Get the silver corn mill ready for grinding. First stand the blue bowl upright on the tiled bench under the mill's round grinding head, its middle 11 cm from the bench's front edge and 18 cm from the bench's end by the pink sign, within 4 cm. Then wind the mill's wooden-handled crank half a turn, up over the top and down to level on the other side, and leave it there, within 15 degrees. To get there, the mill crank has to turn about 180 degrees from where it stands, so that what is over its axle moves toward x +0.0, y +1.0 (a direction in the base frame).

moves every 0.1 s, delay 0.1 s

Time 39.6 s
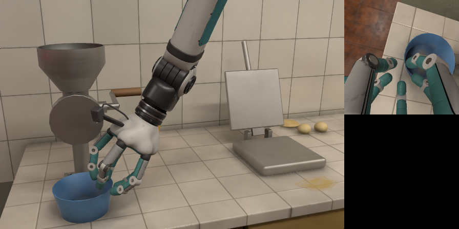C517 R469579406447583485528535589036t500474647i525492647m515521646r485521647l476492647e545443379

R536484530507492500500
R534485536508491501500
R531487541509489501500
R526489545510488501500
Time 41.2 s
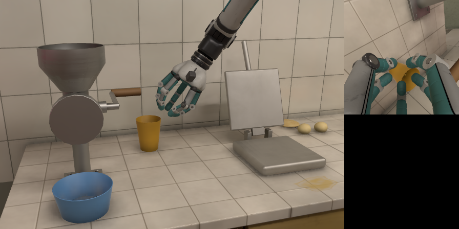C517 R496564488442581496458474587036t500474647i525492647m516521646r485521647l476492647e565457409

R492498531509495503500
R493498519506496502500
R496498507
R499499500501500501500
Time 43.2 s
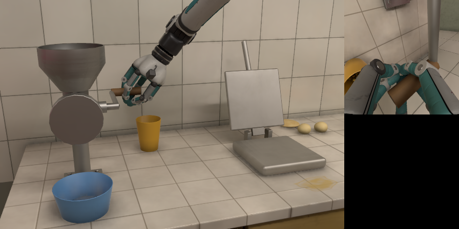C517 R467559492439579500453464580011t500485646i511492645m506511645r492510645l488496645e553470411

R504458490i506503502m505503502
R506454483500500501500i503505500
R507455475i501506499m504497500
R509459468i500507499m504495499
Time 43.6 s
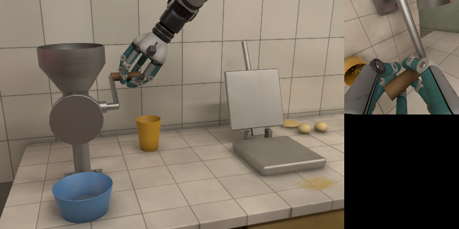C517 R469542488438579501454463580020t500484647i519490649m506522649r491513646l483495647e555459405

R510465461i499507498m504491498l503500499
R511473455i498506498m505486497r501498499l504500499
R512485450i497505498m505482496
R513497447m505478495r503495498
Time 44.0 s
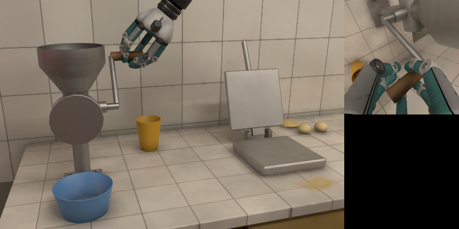C517 R473528473437578502455462581027t500484647i518497647m506530650r489515648l485495647e561442392

R513508447i498499500m504475494r501498500l500501500
R513516449i498496500m502477493l499500500
R513525453m502479493r500501500
R512530456m502485494
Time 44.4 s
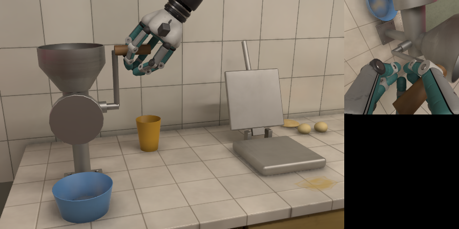C517 R478531451438578501454462581016t500484647i515496646m511512646r491512647l485495646e567431379

R511534459m501489495
R511537463i500501500m502492497
R510541467m502493498
R508544471m502495499
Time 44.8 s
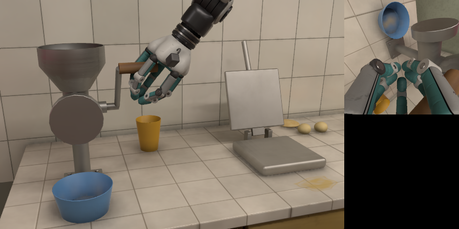C517 R482545436438578501454463581014t500484647i516493647m512505644r491513646l485495647e568429374

R507546477m501497499
R506547484m501498499
R503543491m500499500
R500536496m500501500
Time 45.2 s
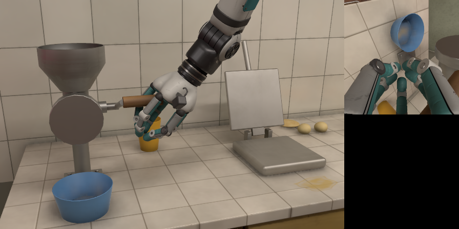C517 R485563427438578501454462580015t500484647i516493647m513505644r491513646l485495647e563432378

R499528499m500503501
R499520501m499505502
R499512501
Rm499504501
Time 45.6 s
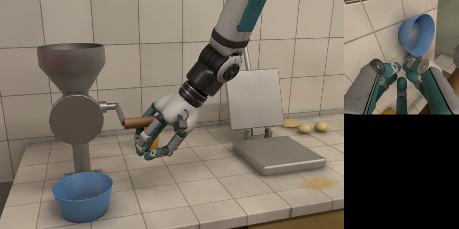C517 R485573427438578501454462580015t500484647i516494647m512509646r491513646l485495647e558437384

Rm498503501
Rm498502500
Rt500498500i501499500m500503500r499501500l498500500
R503501501t500495500i505498500m502505500r497504500l495499500
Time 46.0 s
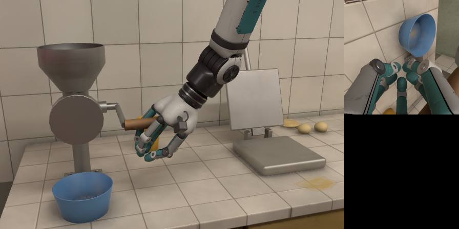C517 R485573427438578501454462580016t500484647i515495647m510513647r491513646l485495647e558438384

R509499502t500492500i508497500m505507500r495507500l492497500
R517496502t500490500i510497500m506509500r493509500l490497500
R524493503t500489500i511497500m507509500r493509500l489496500
R531491506t500489500i511497500m507510500r493509500l489496500
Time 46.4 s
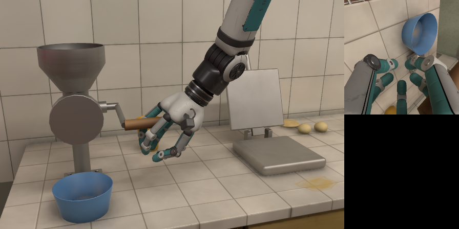C517 R490572428438579501453463580034t500474647i524492646m515520646r485520646l476492646e560437384

R535489508t500489500i512496500m507510500r493510500l489496500
R538486509t500489500i512496500m507510500r493510500l489496500
R540482510t500489500i512496500m507509500r493510500l488496500
R538478509t500489500i511496500m507509500r493510500l488496500
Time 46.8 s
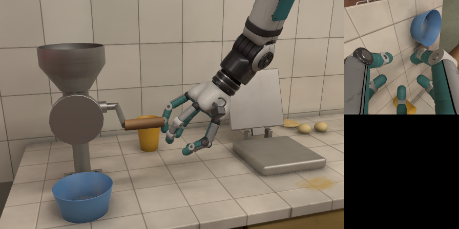C517 R506567432438578500453463580063t500460647i537488646m523532646r477532646l463488646e569433383

R533476508t500491500i509497500m506508500r494508500l491497500
R526476507
R519478506
R512482504
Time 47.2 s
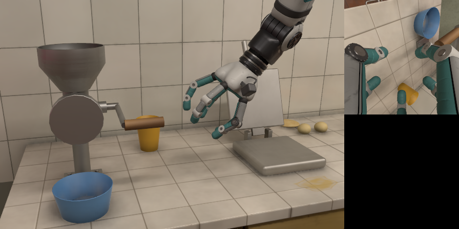C517 R519556436438578500453463580084t500450647i547485646m529540646r471540646l453484646e579427377

R508486502l499500500
hold
hold
hold
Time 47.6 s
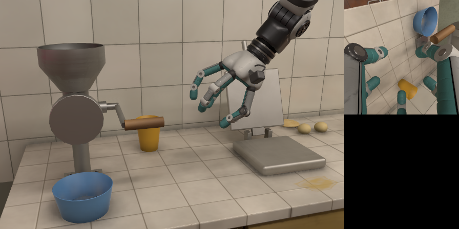C517 R522552437438579500453463580085t500450647i548484646m530541646r470541646l452484646e582425373

R500499500
R500499499
R500499499
hold
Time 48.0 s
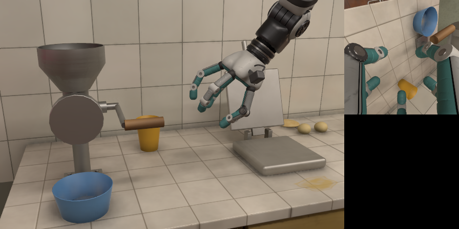C517 R522552437438579500453463580085t500450647i548484646m530541646r470541646l452484646e582425373

hold
hold
hold
hold
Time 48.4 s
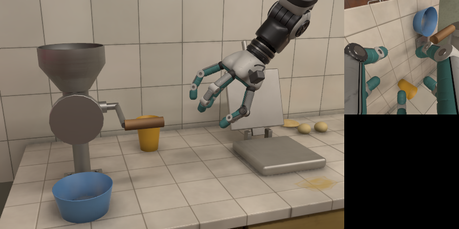C517 R522552437438579500453463580085t500450647i548484646m530541646r470541646l452484646e582425373

done
